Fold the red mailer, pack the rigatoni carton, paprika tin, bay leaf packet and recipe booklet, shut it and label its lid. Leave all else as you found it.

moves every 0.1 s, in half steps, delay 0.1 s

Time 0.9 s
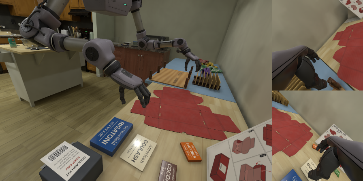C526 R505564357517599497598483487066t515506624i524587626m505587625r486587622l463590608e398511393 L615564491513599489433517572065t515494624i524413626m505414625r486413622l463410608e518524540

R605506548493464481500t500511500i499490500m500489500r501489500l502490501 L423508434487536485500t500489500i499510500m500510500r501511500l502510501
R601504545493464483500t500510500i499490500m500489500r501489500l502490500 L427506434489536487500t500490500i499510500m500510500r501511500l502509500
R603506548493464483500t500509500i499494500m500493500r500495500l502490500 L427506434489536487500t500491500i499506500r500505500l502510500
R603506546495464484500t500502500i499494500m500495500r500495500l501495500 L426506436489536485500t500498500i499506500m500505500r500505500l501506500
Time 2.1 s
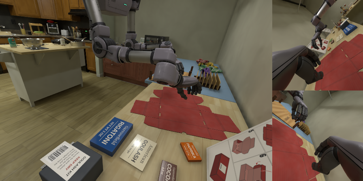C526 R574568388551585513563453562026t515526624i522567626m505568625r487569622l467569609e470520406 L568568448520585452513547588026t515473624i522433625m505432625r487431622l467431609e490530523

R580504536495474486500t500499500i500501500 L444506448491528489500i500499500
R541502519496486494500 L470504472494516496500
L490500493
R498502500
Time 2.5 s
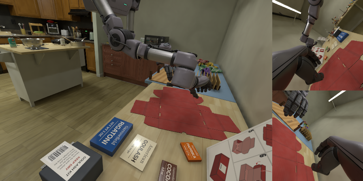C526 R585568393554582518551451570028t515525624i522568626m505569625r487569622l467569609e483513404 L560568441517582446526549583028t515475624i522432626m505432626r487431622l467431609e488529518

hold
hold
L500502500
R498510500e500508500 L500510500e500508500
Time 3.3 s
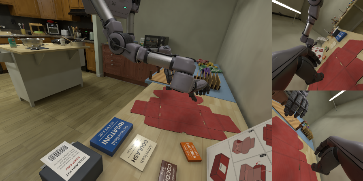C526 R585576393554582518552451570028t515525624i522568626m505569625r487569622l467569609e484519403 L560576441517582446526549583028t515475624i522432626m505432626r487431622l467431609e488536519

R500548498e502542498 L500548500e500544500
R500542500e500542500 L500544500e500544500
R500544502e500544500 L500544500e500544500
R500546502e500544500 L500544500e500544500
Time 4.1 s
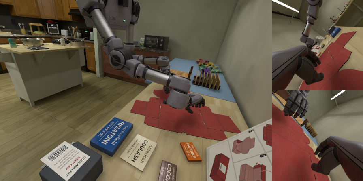C526 R585593393554582518552451570028t515525624i522568626m505569625r487569622l467569609e484534403 L560593441517582446526549583028t515475624i522432626m505432626r487431622l467431609e489551519

hold
hold
hold
hold
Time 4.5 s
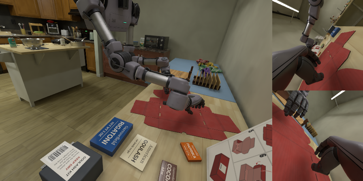C526 R585593393554582518552451570028t515525624i522568626m505569625r487569622l467569609e484538404 L560593441517582445526550583028t515475624i522432626m505432626r487431622l467431609e488554519

R500522500 L500524502500500498500
R500542500 L502544504
R500544500 L500546504
R496528500 L500528502
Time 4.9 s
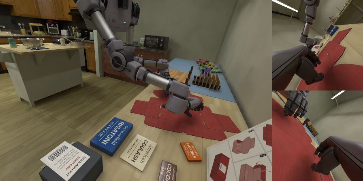C526 R585600393554582518551451570028t515525624i522568626m505569625r487569622l467569609e487534401 L560600442518582446527549583028t515475624i522432626m505432626r487431622l467431609e489554520

R484514499 L498514504
R466508502 L493510510
R443508508t500497501 L483508517t501504501
R423506512t501496501 L472506524t502506502
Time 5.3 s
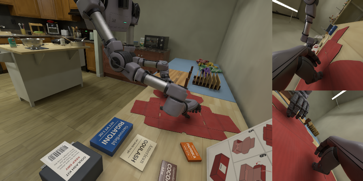C526 R580601393554582517551451570025t514529624i522568626m505569625r487569622l467569609e480540403 L560601443518582445527549583023t514470623i522432626m505432626r487431622l467431609e489554521

R408506519502500500500t501495501 L462506529t502507502
R402506523t502494501 L458506531t502508502
R404506525t502493501 L457506533t503509502
R412506528 L462506531t503510502
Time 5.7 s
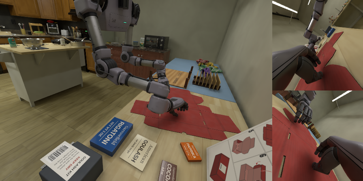C526 R564601396555582517551451570025t514528624i522568626m505569625r487569622l467569609e464548408 L554601448518582445527549583023t514471624i522432626m505432626r487431622l467431609e483554525

R422506526t502492501 L466506530502502502500t504510502
R434506523 L472508524t504511502
R459506515t502492502 L481508517
R479506509t502492502 Lt504512501
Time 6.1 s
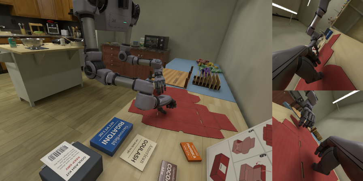C526 R550601400555582517551451570026t514527624i522568626m505569625r487569622l467569609e448553413 L549601453518582445528549583024t514471624i522432626m505432626r487431622l467431609e478554530

Rt503491502 Lt504513501
Rt503491501 Lt505513501
R494504504t503491501 L494504506t504514502
R496490498500500502500t503490501 L494490504t504514502
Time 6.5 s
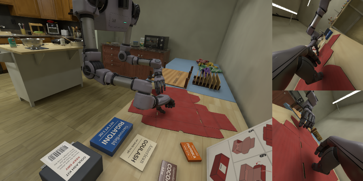C526 R550600401555582518551450570027t514527624i522568626m505569625r487569622l467569609e446553413 L548601453518582445528549583025t515472623i522432626m505432626r487431622l467431609e477554530

R505476486498500502500 L494476500502500506500t504514502
R525478456492500503500 L491478491505502516500
R546488425488500503500t499504500 L491486481506504523500t499500500
R557496408484500503500t498507499 L492496475508506529500t497491499
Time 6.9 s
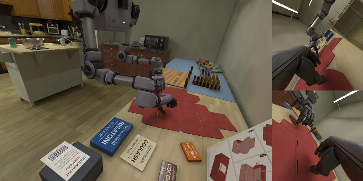C526 R553597395553583515552454572036t517518625i522568626m505569625r487569622l467569609e448552411 L546597453511584447525549584039t519486626i522432626m505432626r487431622l467431609e477554529

R553500406482500503500 L488500477508506529500t496490499
R555502408482500503500 L485500481508506531500t498493499
R555502408482500505500 L485500481508506529500
R553504412484500505500t500501500 L487502479508506527500
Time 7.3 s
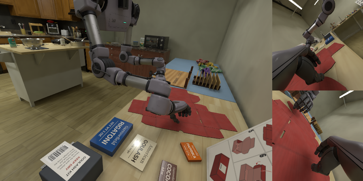C526 R564598375552585505552463577029t515524624i522568626m505569625r487569622l467569609e463545399 L543597448491587452518549585029t515476624i522432626m505432626r487431622l467431609e481554523

R546508421486500503500 L487506481506506525500t500499500
R528520450490500501500 L491518487505504516500
R509530483 L498528494502500506500
R497526508 L502524498
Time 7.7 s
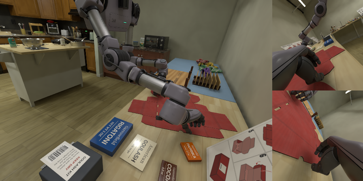C526 R572600361551586498553471580029t515525624i522568626m505569625r487569622l467569609e480533389 L541599444478587456515548587028t515475624i522432626m505432626r487431622l467431609e485554518

R497510514 L509510493
R497504516 L513502487500500500500
R497502516 L513502485
R497502516 L513502487t498503501
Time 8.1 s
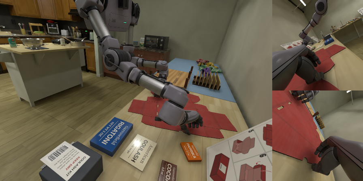C526 R571602364550586498553471580028t514525624i522568626m505569625r487569622l467569609e480534391 L543601443477587456514548587026t516473624i522432626m505432626r487431622l467431609e488554516

R497502514 L513502487
R497502508
Lt496503500
Rt503501500 L500504496
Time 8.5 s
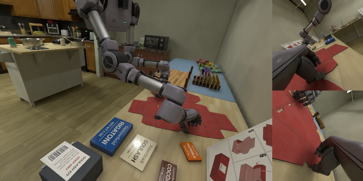C526 R571602366550586497553472580030t513524624i522568626m505569625r487569622l467569609e478535392 L544601441477587456514547587027t518474625i522432626m505432626r487431622l467431609e490554515

Rt504502500 Lt495503500
R496502504 Lt494503500
R484502503502500504500 L502504502
R466502505504498506500t504503500 L501504510500500498500t494502500
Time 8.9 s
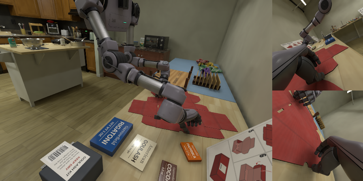C526 R571602366550586497553472580030t513523624i522568626m505569625r487569622l467569609e478536392 L544601441477587456514547587028t517475624i522432626m505432626r487431622l467431609e490554514

R443502508503498508500t505503500 L499504518t495502500
R425504513505498510500 L492502525502500498500
R412502518507500513500t502501500 L486502531
R406502523507500513500t501499500 L479502535504502498500t500504501
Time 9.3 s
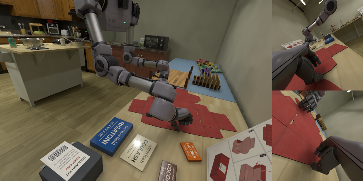C526 R559602368545589500553473580026t517528624i522568626m505569625r487569622l467569609e468542394 L544601445478588457514546588027t511474624i522432626m505432626r487431622l467431609e489554517

R400502529507502513500t500498500 L475502536504504496500t501504501
R403502531509502513500t499498500 L475504534504504494500t502504501
R407502535509504513500 L478504532506506494500t502504501
R415502534509506511500t499498501 L480504531506506494500t502504501
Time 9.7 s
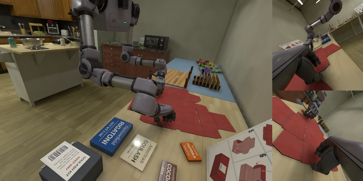C526 R539602374537593504557474578027t517527624i522568626m505569625r487569622l467569609e449548397 L540601451480589460517543588027t513474624i522432626m505432626r487431622l467431609e484554521

R444502524t499498501 L484504521504504496500t502505501
hold
Rt501498500
Rt501497500
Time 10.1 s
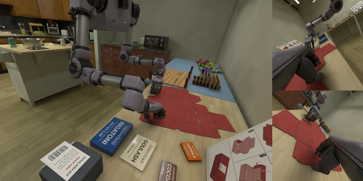C526 R530602377534594506560474576027t515526625i522568626m505569625r487569622l467569609e436549399 L538601454481591463520541589027t515474624i522432626m505432626r487431622l467431609e481554523

R500498502 L498500504
R504480500 L495482510500498500500t500506501
R514464501500498500500 L492464522502494500500
R544468507496496498500t500501500 L485468547504482498500t500499500
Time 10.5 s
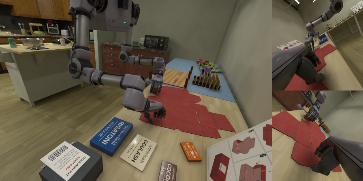C526 R531599378533594506560474576030t515524624i522568626m505569625r487569622l467569609e436549398 L537598457482591463519540590032t515479625i522432626m505432626r487431622l467431609e479554525

R575482518494494494500 L479482573508470497500t500497500
R588494529494494494500 L473496592510466497500t500496499
R590496529494494494500 L471496592510464497500
R588496525494492494500 L471496588508464497500
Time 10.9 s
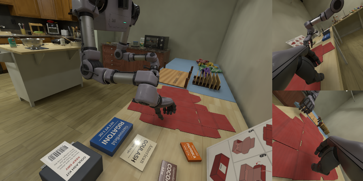C526 R545596381537593504556474579029t515525624i522568626m505569625r487569622l467569609e448550402 L533596471491593466502535594028t515475625i522432626m505432626r487431622l467431609e469552538

R589496523492492493500 L471498588508464497500
R588496525492494493500 L471498590510466497500
R588496527493494491500 L471498590510466497500
R588496525493494491500 L471498588510464497500
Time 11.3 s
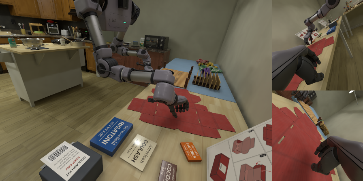C526 R564595386541591503550475583029t515525624i522568626m505569625r487569622l467569609e467547407 L527595490501596471478528593028t515475624i522432626m505432626r487431622l467431609e454541558

R585494522494494494500 L474498582510466497500
R555496516496496496500 L484498553506478496500
L495500520
hold
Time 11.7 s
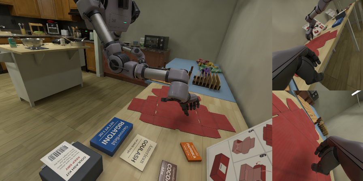C526 R578595390544590501546476585029t515525624i522568626m505569625r487569622l467569609e481541409 L524594504508597477461524589028t515475624i522432626m505432626r487431622l467431609e445527572

L498500498
L500500500 B501500500
B508500500
B522500500
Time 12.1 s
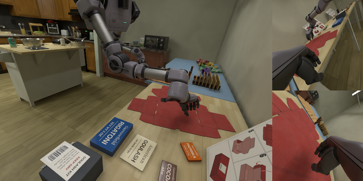C526 R578595390544590501546476585029t515525624i522568626m505569625r487569622l467569609e481541409 L523595504508597477461524589028t515475624i522432626m505432626r487431622l467431609e445527572

B538500500
B551500500
B559500500
B561500499
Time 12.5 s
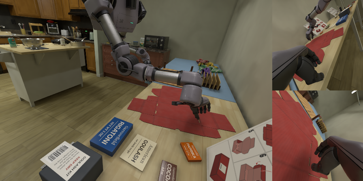C526 R595595381545589501546476585029t515525624i522568626m505569625r487569622l467569609e499541400 L541595495508597477461524589028t515475624i522432626m505432626r487431622l467431609e462527563

B556500499
B548500500
B535500500
B519500500
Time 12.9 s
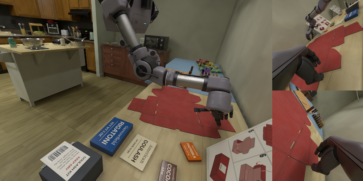C526 R614594371545589501546476585029t515525624i522568626m505569625r487569622l467569609e517541390 L560594485508597477461524589028t515475624i522432626m505432626r487431622l467431609e480527554

hold
hold
hold
hold
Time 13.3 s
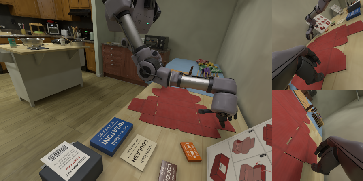C526 R614595371544590501546476585029t515525624i522568626m505569625r487569622l467569609e518541390 L560595485508597477461524589028t515475624i522432626m505432626r487431622l467431609e482527554

hold
hold
R500504500 L500504500
R504520498 L500518496
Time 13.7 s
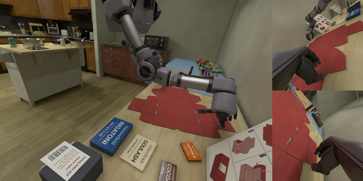C526 R614595371544590501546476585029t515525624i522568626m505569625r487569622l467569609e518541390 L560595485508597477461524589028t515475624i522432626m505432626r487431622l467431609e481527554

R508536497 L501534492500498502500
R506538494 L499538492
R502530498 L500532496
R495516510 L505518492
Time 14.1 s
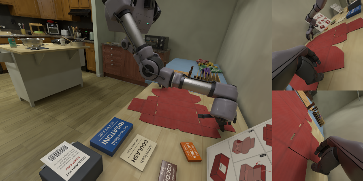C526 R616601370545590501546476585029t515525624i522568626m505569625r487569622l467569609e520539388 L560601483507597477460524589028t515475624i522432626m505432626r487431622l467431609e481530550

R491508519 L509506485
R486504523 L512500479
R486502521 L514500479
R491502515500500500500 L509502487
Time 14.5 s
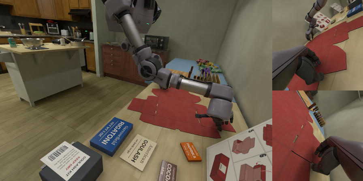C526 R614602373545589501546476585028t514525624i522568626m505569625r487569622l467569609e519540390 L562602480507597477460524589028t515475624i522432626m505432626r487431622l467431609e482533545

hold
Rt502500500
hold
R496502500t503500500 Lt499498500
R486502495502496502500 L506502498
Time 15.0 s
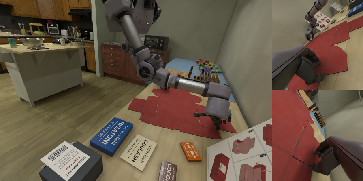C526 R613602375545589500546476585028t514525624i522568626m505569625r487569622l467569609e517542392 L563602479507597477460524589029t515476624i522432626m505432626r487431622l467431609e482534543

R471504488502492504500 L514504499498502498500t499497500
R453504479502488506500 L518504499500504498500
R435504477503484508500 L518504503500506498500
R417502478503482508500t504500501 L512504505500506498500t499497500
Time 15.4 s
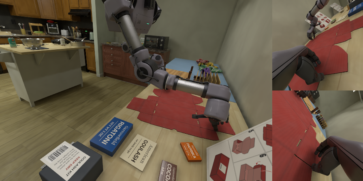C526 R605602371542591504540477589029t514525624i522568626m505569625r487569622l467569609e513543388 L566602479507597477462524590028t515475624i522432626m505432626r487431622l467431609e486536544

R407504483505482508500 L507504509500506498500
R402504491505484510500 L501502512500508500500
R402506497505484512500t504502500 L499502512500510500500
R402506501505484512500 L499502512500512502500
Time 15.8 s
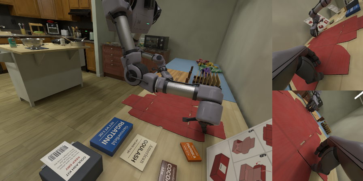C526 R589602368536593510532478592030t514524625i522568626m505569625r487569622l467569609e504546385 L567602481506597477467524591026t514473625i522432626m505432626r487431622l467431609e488536548

R406506501507486511500t505502500 L499502510500510502500
R436506503505492508500t505502499 L499502508500508500500t501500500
R472506504504496504500
Lt501502500
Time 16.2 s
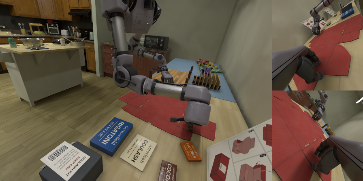C526 R574602369530594514526477594025t516528624i522568626m505569625r487569622l467569609e492549383 L567602482505597477472523593025t515472624i522432626m505432626r487431622l467431609e493535553

Lt500503500
R496504502t502497501
R498494502t502496501 Lt500503500
R498486500502498502500t501495502
R503486490500488502500t500496501
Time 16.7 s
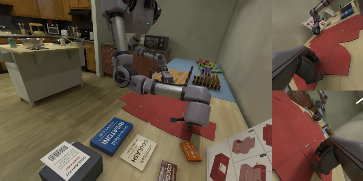C526 R573601369530594515526477594028t518526624i522568626m505569625r487569622l467569609e492549383 L567602482505597477472523593026t515473624i522432626m505432626r487431622l467431609e493535553

R510492479500474502500t498500500 Lt500503501
R514498473500468504500t498501500
R512502475500466504500t498501500
R507512480500478504500
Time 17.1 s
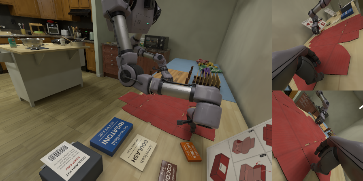C526 R575600365526595519512477597029t516524625i522568626m505569625r487569622l467569609e500545379 L567602482505597477472523593027t516474624i522432626m505432626r487431622l467431609e493535553

R503518488500488502500 L500502500t499502500
R497514508 L505502492
R492506527 L509502487t498503500
R475504536 L504504498
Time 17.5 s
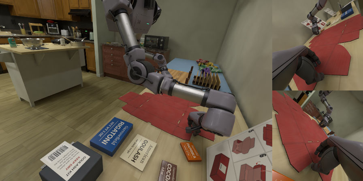C526 R575602364523595522501477597029t515525625i522568626m505569625r487569622l467569609e507542378 L568602481505597477472523593029t515476624i522432626m505432626r487431622l467431609e493536551

R456504529500500502500 L495504514500502502500t499500500
R432504519 L497504516500510502500
R419504514502500504500t502503499 L505504510500516502500t500500501
R411504512504504506500t503503499 L518504501502520502500
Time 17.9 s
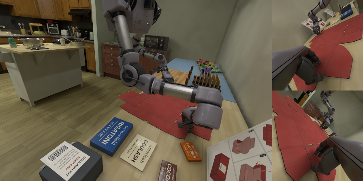C526 R568602368522595521501478598031t513523625i522568626m505569625r487569622l467569609e498546381 L568602483503597477475523594028t514476624i522432626m505432626r487431622l467431609e495535554

R413504512504508506500t504504499 L528504498502524502500
R419504512503512508500 L539504491502524502500
R425504515505514508500t504503500 L547506485504524502500t498500500
R433504515505518508500 L556506478506524502500t497500500
